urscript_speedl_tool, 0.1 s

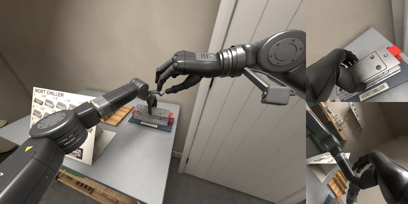R 34 119 272, -54 74 39, -83 -56 -8, 14, tips 15 32 124, 24 61 126, 6 61 125, -10 40 66, -21 39 60. L -4 381 527, 6 100 -1, -34 1 -94, 65, tips 15 -8 124, 21 -88 126, 4 -88 125, -13 -88 122, -27 -85 109. Base. Head 1 18. Camera 478, 0 52 85, 100 0 0

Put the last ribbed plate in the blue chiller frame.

speedl(in_tool([0.000, 0.000, 0.000, 0.00, 0.00, 0.00]), a=5) # right
rq_move(218) # right
set_thumb([0.000, 0.000, 0.000]) # right
set_index([0.000, 0.000, 0.000]) # right
set_middle([0.000, 0.000, 0.000]) # right
set_ring([0.000, 0.000, 0.000]) # right
set_little([0.000, 0.000, 0.000]) # right
speedl(in_tool([-0.007, -0.002, 0.079, 0.00, 0.00, 0.00]), a=5) # left
rq_move(122) # left
set_thumb([0.000, 0.000, 0.000]) # left
set_index([0.000, 0.000, 0.000]) # left
set_middle([0.000, 0.000, 0.000]) # left
set_ring([0.000, 0.000, 0.000]) # left
set_little([0.000, 0.000, 0.000]) # left
set_base([0.000, 0.000, 0.00])
set_head([0.00, 0.00])
